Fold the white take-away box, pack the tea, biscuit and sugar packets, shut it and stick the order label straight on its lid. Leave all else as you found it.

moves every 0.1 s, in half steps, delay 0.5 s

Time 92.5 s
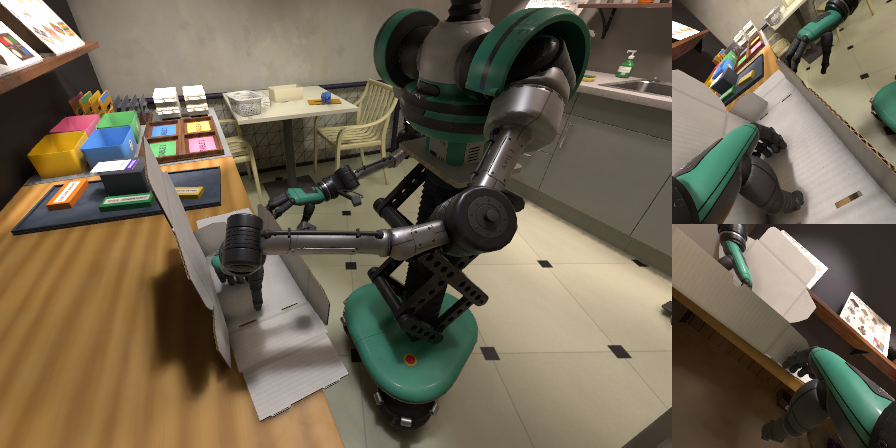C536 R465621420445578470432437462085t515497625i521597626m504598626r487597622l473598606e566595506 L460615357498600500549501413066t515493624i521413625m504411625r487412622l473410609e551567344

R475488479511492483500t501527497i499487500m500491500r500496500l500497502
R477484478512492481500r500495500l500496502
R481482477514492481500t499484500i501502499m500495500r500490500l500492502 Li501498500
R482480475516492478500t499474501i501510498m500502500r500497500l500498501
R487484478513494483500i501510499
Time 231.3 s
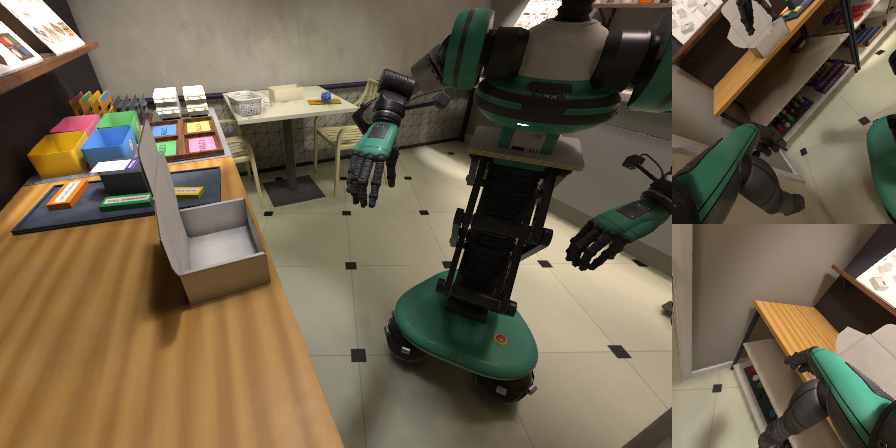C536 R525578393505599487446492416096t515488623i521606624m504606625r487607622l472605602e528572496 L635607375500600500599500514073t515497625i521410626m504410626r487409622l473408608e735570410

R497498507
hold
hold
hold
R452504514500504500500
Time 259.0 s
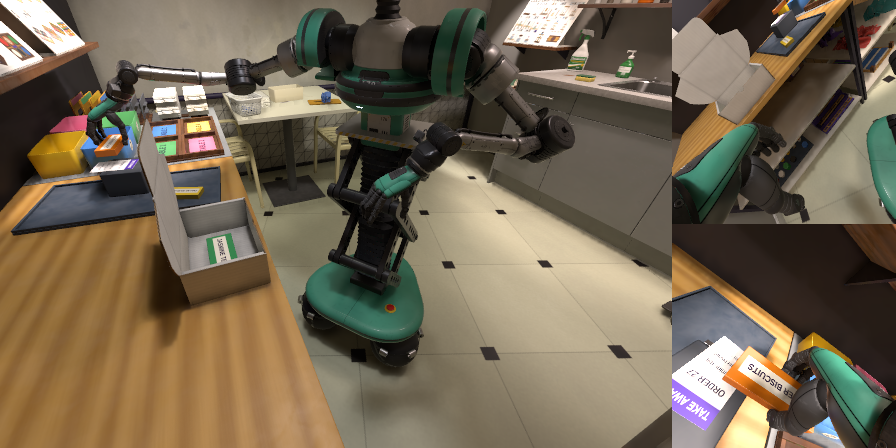C536 R325587488499600500404499470050t515514624i521579625m504580625r487580621l472577609e419549538 L533607416500600500600500507073t515497625i521410626m504410626r487409622l473408608e634570442

hold
hold
Rt500512499l499500500
hold
hold
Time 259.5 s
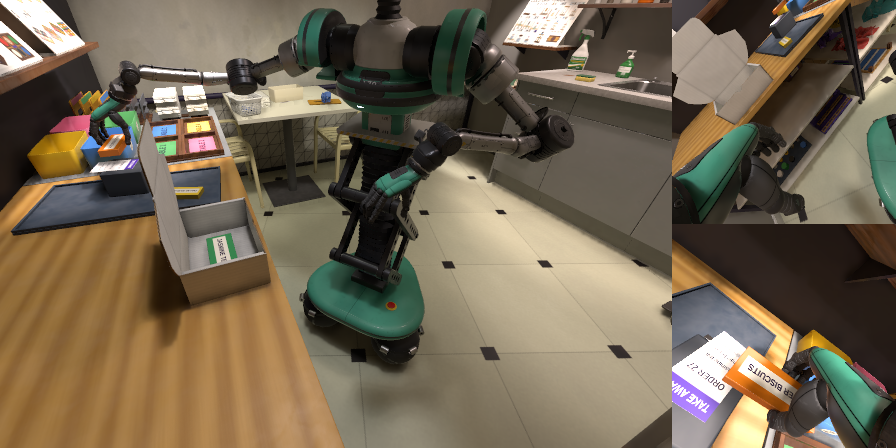C536 R325587489499600500404500470050t515514624i521579625m504580625r487580621l473577609e421549541 L533608416500600500600500507073t515497625i521410626m504410626r487409622l473408608e636570445

hold
R549496481
R598496459500498500500
R622498448
R624496447500498500500
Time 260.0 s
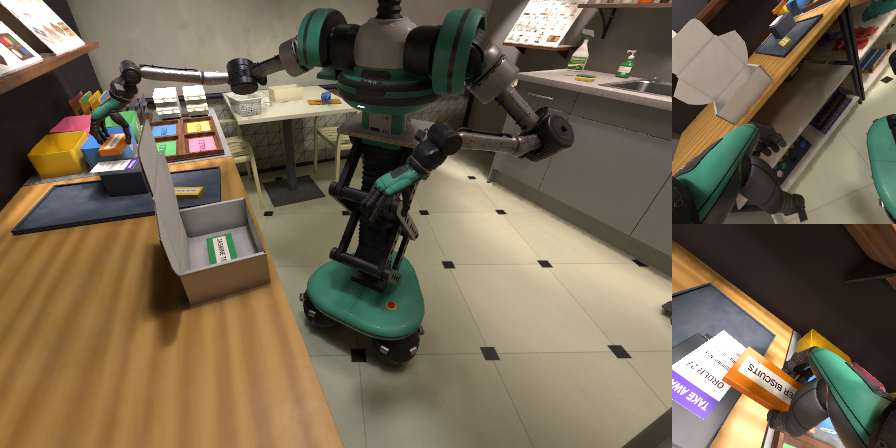C536 R325587489499600500404499470050t515514624i521579625m504580625r487580621l472577609e421549541 L533608417500600500600500507073t515497625i521410626m504410626r487409622l473408608e636570445

R624498447500498498500
R622498448500496498500
R622498448
R622498448500498498500
R622498448500498498500
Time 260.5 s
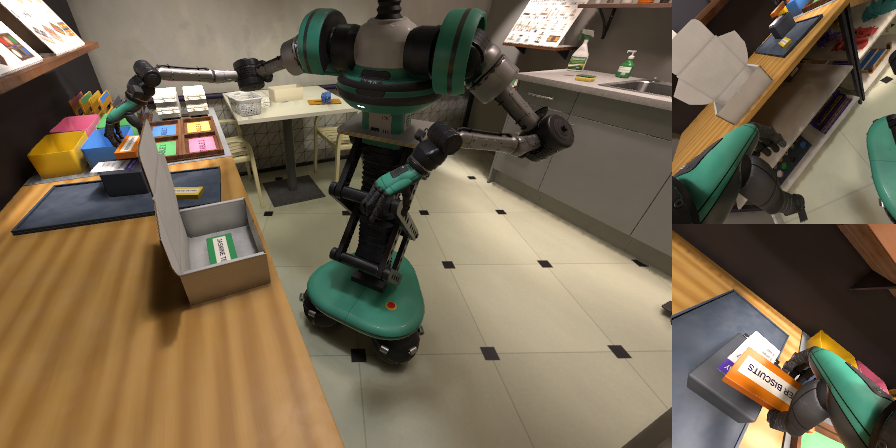C536 R344587481498600500405499469050t515514624i521579625m504580625r487580621l472577609e424550551 L533607417500600500600500507073t515497625i521410626m504410626r487409622l473408608e636570445

R621496446500496498500
R621496446
R619496442
R611498434500498498500
R600498423500496498500
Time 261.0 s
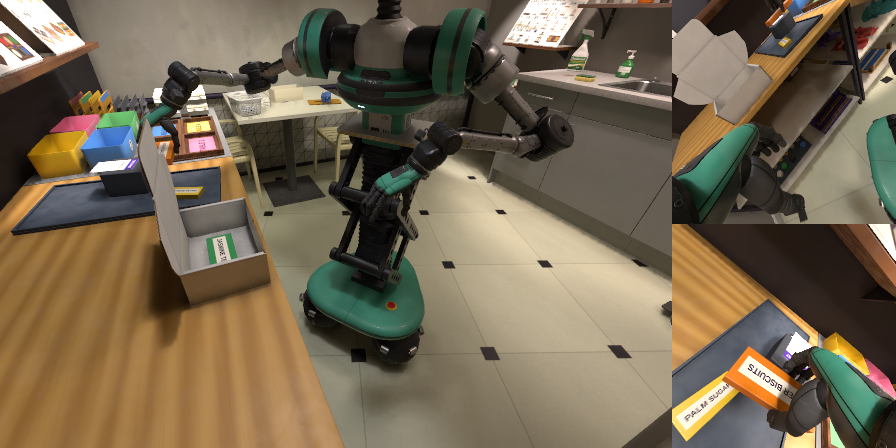C536 R376587467498600500405498467050t515514624i521579625m504580625r487580621l472577609e427553556 L533607417500600500600500507073t515497625i521410626m504410626r487409622l473408608e636570445

R588500412
R577500402500496498500
R565500390
R555500384500496500500
R550502379
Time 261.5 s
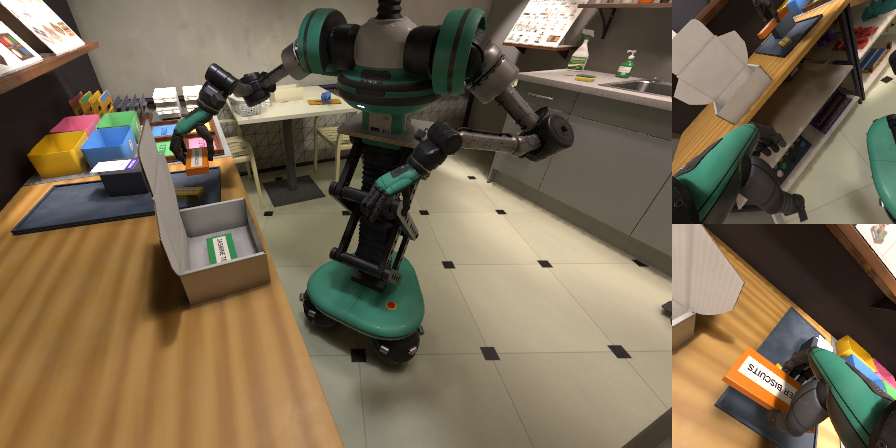C536 R406586452499600500406499466050t515514624i521579625m504580625r487580621l472577609e427561546 L533607417500600500600500507073t515497625i521410626m504410626r487409622l473408608e636570445

R550502379
R550502379498496500500e540484389
R548502379e543474397
R546502380
R546502388498498500500
